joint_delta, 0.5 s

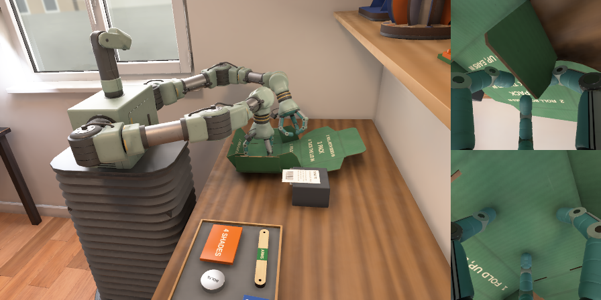R joints 93 -17 -94 54 -118 106 97, 496 177 17, -1 1 -100, -51 86 1, 90, tips 0 -53 147, 46 27 146, -46 27 146. L joints 96 51 -98 78 -87 66 88, 635 281 64, 34 -45 -82, 17 89 -41, 33, tips 0 25 133, 21 -12 133, -20 -12 133. Torso joints 245. Base. Camera 596 -933 622, -19 87 -46, 98 18 -7

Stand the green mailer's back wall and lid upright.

R479497489499489484511510t500500500i506504502m492503501 L538581498652460501592499t500499499i500500499m500500500 T499 B500500500
